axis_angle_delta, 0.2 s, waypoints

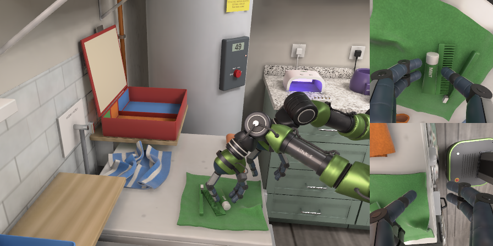R 415 -105 58, -1 0 -100, -100 1 1, 50, tips 0 -34 145, 12 33 147, -12 33 147. L 542 4 36, 5 2 -100, 94 34 6, 32, tips 0 25 145, 12 -24 146, -12 -24 146. Base. Camera 575 778 628, 10 -90 -42, -99 -12 1

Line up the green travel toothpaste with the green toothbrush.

right position: 0.0 0.0 0.0; gripper: 5.0; thumb: 0.0 0.0 0.0; index: 0.0 0.0 0.0; middle: 0.0 0.0 0.0
left position: -0.1 0.0 -0.5; rotation: 0.27 -0.96 0.00 6.5; gripper: 3.2; thumb: 0.0 0.1 0.0; index: 0.0 0.0 0.0; middle: 0.0 0.0 0.0
base: 0.0 0.0 0.0
